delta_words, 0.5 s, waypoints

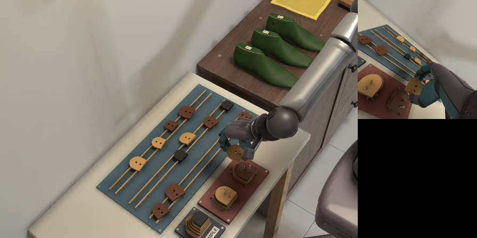R 92 1120 763, -2 100 1, -79 -2 62, 45, tips 15 17 124, 24 76 126, 6 77 125, -10 42 56, -22 41 51. Base. Camera 1211, -5 78 62, 100 6 0

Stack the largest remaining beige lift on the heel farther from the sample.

R right 14 down 2 near 12 ccw 1 close 15t501518497i499491499m500492498r500500500l500500500 B500500500
